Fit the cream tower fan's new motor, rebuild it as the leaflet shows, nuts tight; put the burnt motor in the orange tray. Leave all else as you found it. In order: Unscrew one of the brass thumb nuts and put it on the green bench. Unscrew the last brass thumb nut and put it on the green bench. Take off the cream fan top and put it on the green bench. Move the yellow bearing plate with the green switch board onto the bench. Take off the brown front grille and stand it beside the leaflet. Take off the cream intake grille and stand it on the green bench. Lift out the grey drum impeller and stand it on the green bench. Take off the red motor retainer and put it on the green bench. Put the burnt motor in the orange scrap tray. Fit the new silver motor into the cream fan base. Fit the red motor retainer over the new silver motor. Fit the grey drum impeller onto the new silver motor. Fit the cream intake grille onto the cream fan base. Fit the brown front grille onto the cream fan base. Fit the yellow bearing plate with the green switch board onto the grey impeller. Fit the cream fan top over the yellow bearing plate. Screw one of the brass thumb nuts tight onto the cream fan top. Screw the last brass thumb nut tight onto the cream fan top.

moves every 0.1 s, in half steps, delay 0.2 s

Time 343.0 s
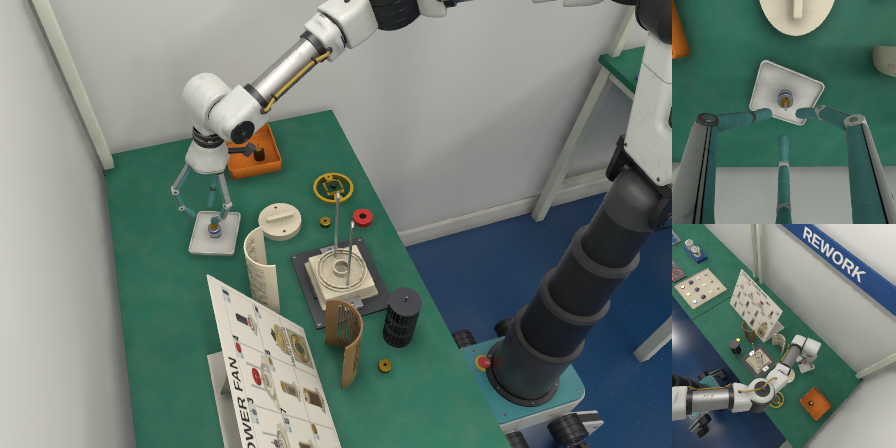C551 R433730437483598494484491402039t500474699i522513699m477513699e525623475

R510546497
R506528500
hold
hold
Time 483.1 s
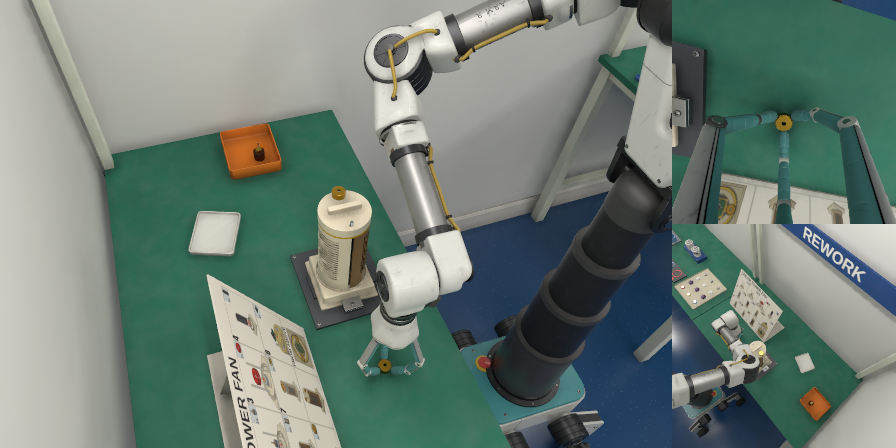C551 R528744359500600500507500400022t500483700i515509700m484509700e528636444

Rt500514494i482490492m517490493
Rt500523490i472484486m527484487
R503496499t500525490i469482485m530482485
R503486499t500523491i470481485m531482485
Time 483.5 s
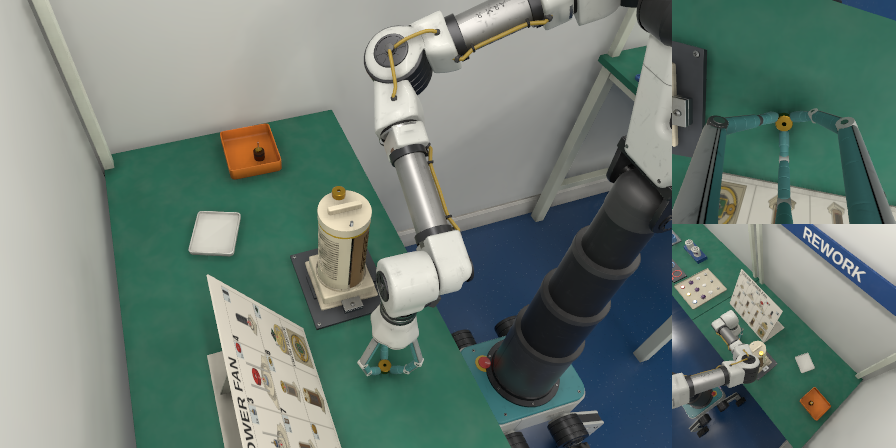C551 R528744359500600500507500400019t500485699i513508699m485509699e528636444

R503476499t500522492
R501468498
R502468501m530481485
R502478501
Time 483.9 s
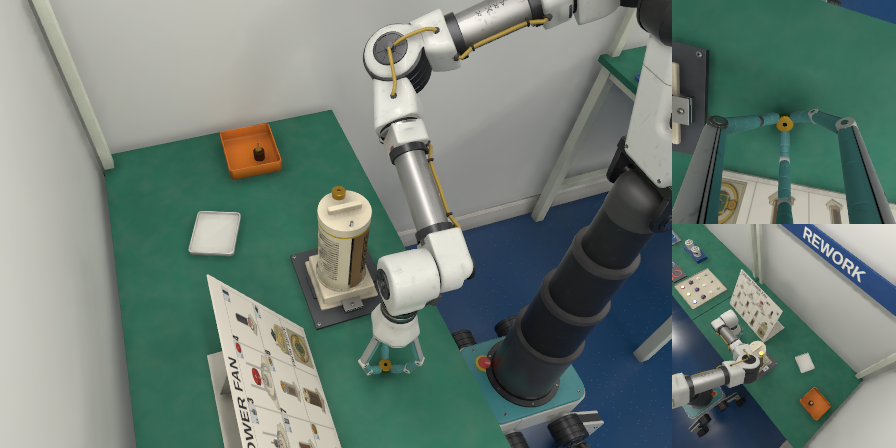C551 R528742359500600500507500400018t500486698i513509699m486509699e527634444

hold
R503494499
hold
hold
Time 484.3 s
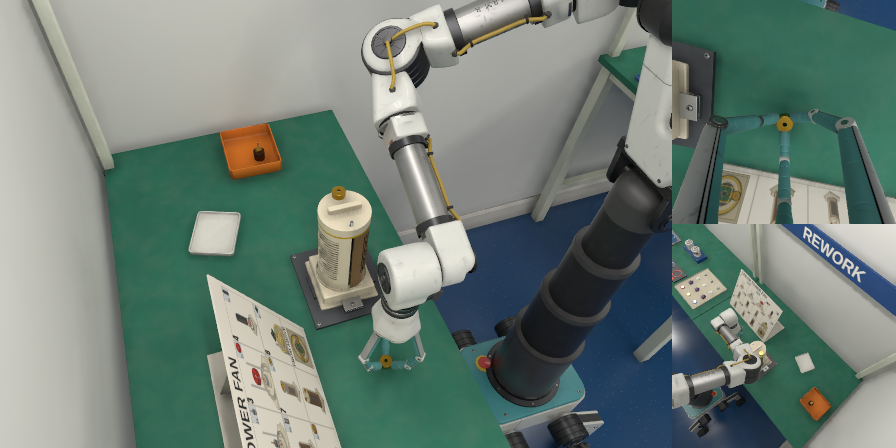C551 R528739359500600500507500400018t500486698i513509699m486509699e526633445

hold
R499482504500484500500e490478503
R494464511500466500500
R486434521500438500500
R485412531500416500500
